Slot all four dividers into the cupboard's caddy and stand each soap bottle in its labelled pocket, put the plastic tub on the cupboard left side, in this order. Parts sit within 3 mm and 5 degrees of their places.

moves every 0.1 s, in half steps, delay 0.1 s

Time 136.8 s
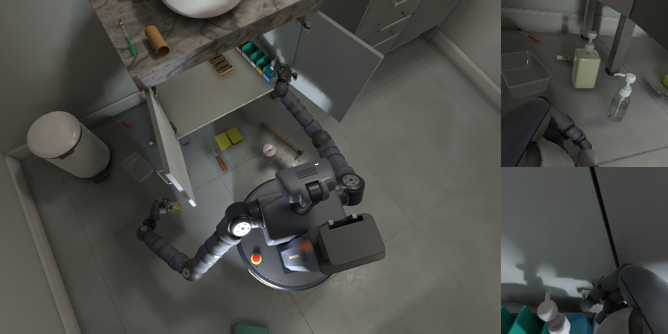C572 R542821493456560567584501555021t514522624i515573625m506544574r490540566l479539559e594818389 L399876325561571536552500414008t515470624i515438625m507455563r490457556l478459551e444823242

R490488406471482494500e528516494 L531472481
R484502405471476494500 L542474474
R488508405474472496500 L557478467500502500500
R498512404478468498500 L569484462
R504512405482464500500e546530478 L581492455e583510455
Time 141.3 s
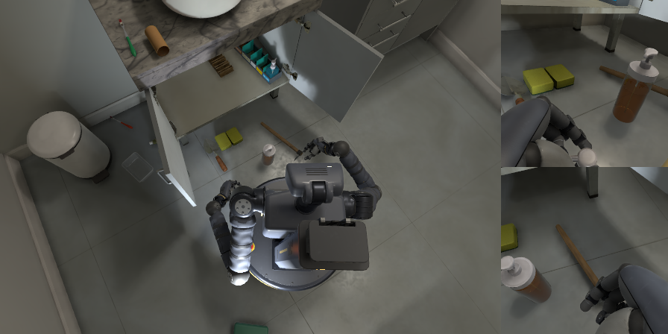C572 R576839381444578472503535593021t514522624i515573625m506544574r490540566l479539559e653841330 L492867344569571515522500402008t516470624i515439625m507455563r490457556l478459551e491826240

B500500488
B500500487
B500500485
B500500484
B500500484
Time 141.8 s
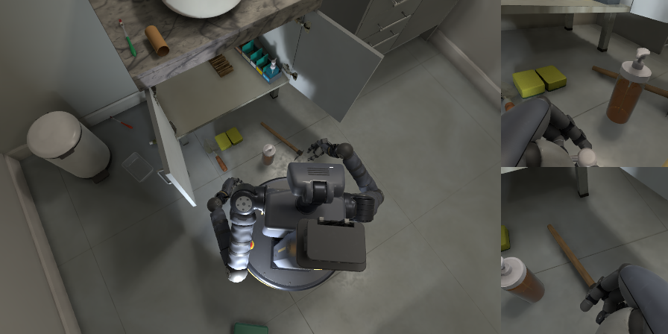C572 R580839380443578475508535593021t514522624i515573625m506544574r490540566l479539559e655841325 L494867347569571512517500401008t516470624i515439625m507455563r490457556l478459551e489826243

B500500483
B500500482
B500500482
B500500483
B500500483
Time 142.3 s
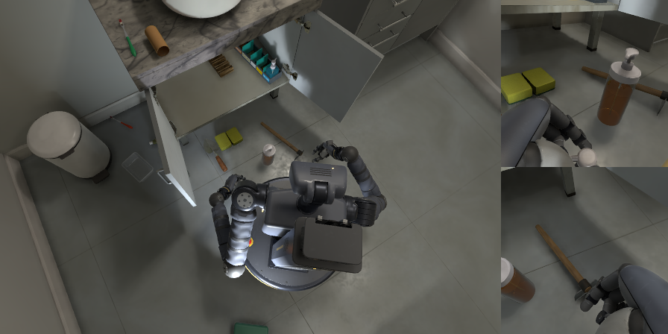C572 R587839378441578479514535592021t514522624i515573625m506544574r490540566l479539559e658841317 L499867351570571507510500401008t516470624i515439625m507455563r490457556l478459551e486826248

B500500483
B500500484
B500500484
B500500485
B500500486
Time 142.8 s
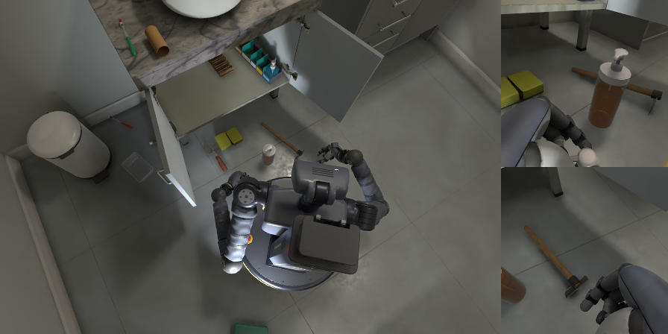C572 R592839375440578483520535591021t514522624i515573625m506544574r490540566l479539559e659841311 L503867354570571503504500400008t516470624i515439625m507455563r490457556l478459551e483826252

B500500487
B500500488
B500500489
B500500491
B500500493
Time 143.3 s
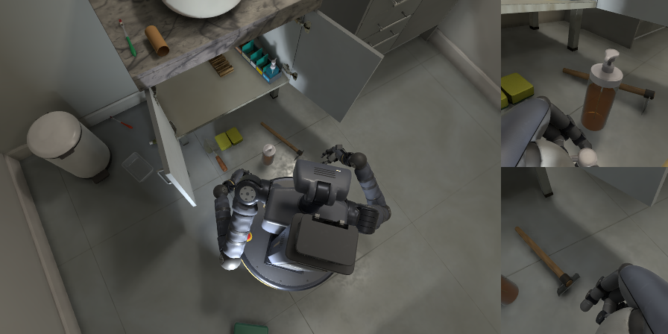C572 R596839373439578486524535590021t514522624i515573625m506544574r490540566l479539559e660841307 L506867356570571500500500400008t516470624i515439625m507455563r490457556l478459551e482826255

B500500494
B500500495
hold
hold
B500500500
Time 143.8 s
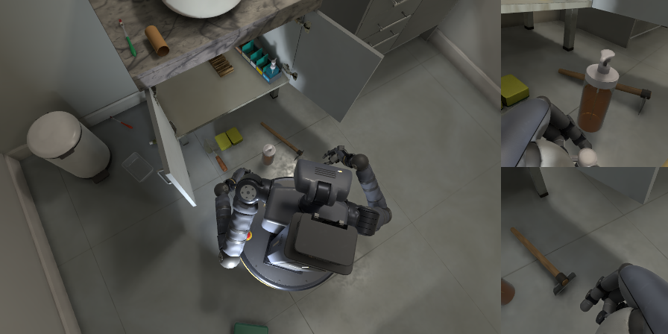C572 R598839372439578487526535590021t514522624i515573625m506544574r490540566l479539559e661841304 L507867357570571498497500400008t516470624i515439625m507455563r490457556l478459551e482826256

B500500499
hold
B500500498
B500500497
B500500496
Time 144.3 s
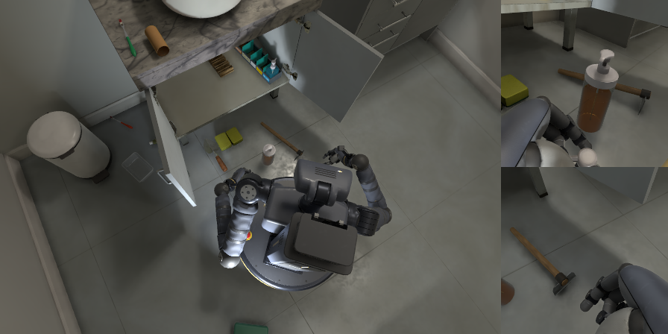C572 R598839372439578487526535590021t514522624i515573625m506544574r490540566l479539559e661841304 L508867358570571498497500400008t516470624i515439625m507455563r490457556l478459551e481826256

B500500496
B500500496
B500500495
B500500494
B500500494
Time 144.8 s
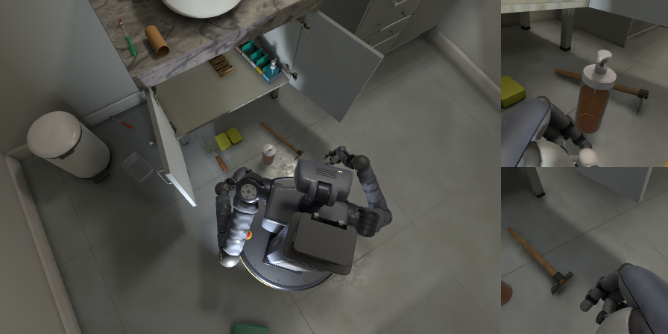C572 R600839372439578488527535589021t514522624i515573625m506544574r490540566l479539559e661841302 L509867358570571497496500400008t516470624i515439625m507455563r490457556l478459551e481826257

B500500494
B500500493
B500500493
B500500493
B500500492
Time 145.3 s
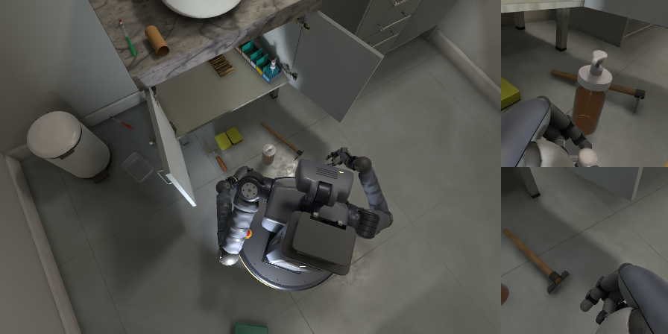C572 R602839370438578489530535589021t514522624i515573625m506544574r490540566l479539559e661841300 L511867359570571495493500400008t516470625i515439625m507455563r490457556l478459551e480826259

B500500492
B500500492
B500500492
B500500491
B500500491
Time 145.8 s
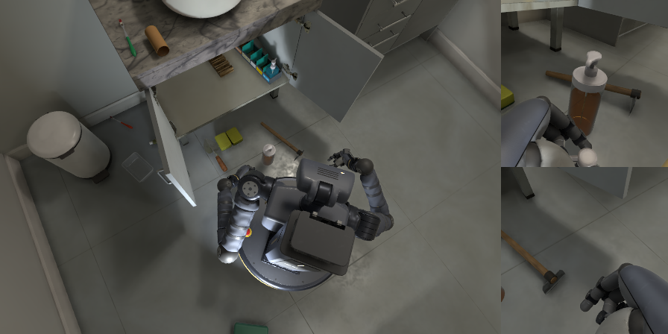C572 R604839369438578492533535588021t514522624i515573625m506544574r490540566l479539559e662841296 L513867361570571493490500401008t516470624i515439625m507455563r490457556l478459551e479826262

B500500491
B500500491
B500500491
B500500491
B500500491
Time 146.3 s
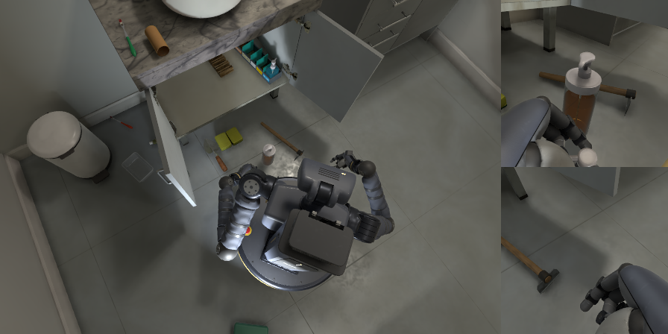C572 R607839367438578493535535587021t514522624i515573625m506544574r490540566l479539559e662841293 L515867362570571491487500401008t516470624i515439625m507455563r490457556l478459551e479826264

B500500491
B500500492
B500500492
B500500492
B500500492
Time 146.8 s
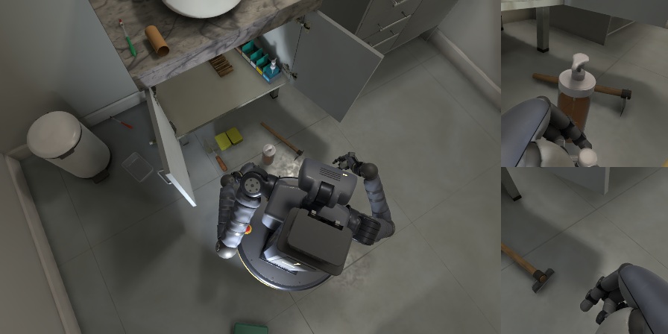C572 R610839365438578496538535585021t514522624i515573625m506544574r490540566l479539559e662841288 L518867363569571488483500401008t516470625i515439625m507455563r490457556l478459551e478826267

B500500493
B500500493
B500500493
B500500493
B500500494
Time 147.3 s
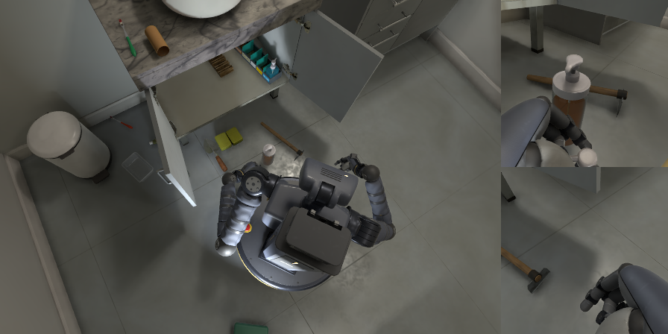C572 R612839364438578497541535584021t514522624i515573625m506544574r490540566l479539559e662841286 L520867364569571486481500402008t516470624i515439625m507455563r490457556l478459551e477826268

B500500495
B500500495
B500500496
B500500496
B500500497
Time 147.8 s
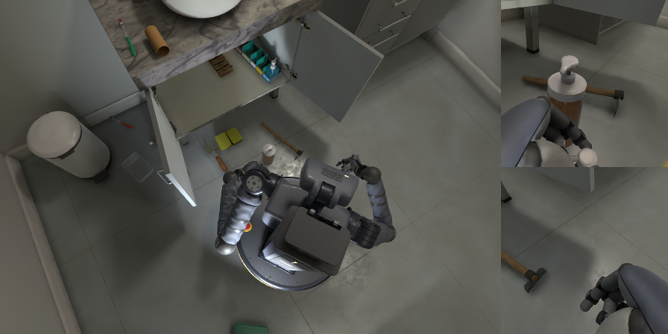C572 R613839362438578499542535583021t514522624i515573625m506544574r490540566l479539559e662841283 L522867365569571485479500402008t516470625i515439625m507455563r490457556l478459551e477826270

B500500497
B500500498
B500500498
hold
hold
